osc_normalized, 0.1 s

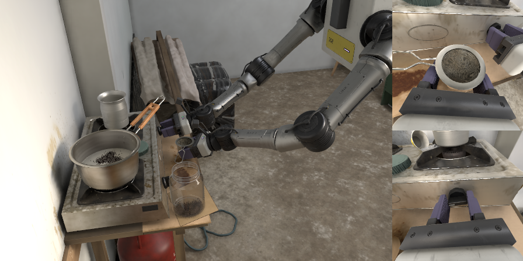R 760 -69 63, 98 -1 -22, 2 -99 13, 38. L 689 70 45, 85 -36 -39, -39 -92 0, 64. Base. Camera 781 1258 823, -10 -86 -51, -99 14 -5

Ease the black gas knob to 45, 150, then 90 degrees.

[0.000, 0.000, 0.000, -0.186, 0.001, 0.041, 0.38, 0.000, 0.000, 0.000, 0.000, 0.000, 0.000, -0.19, 0.000, 0.000, 0.000]
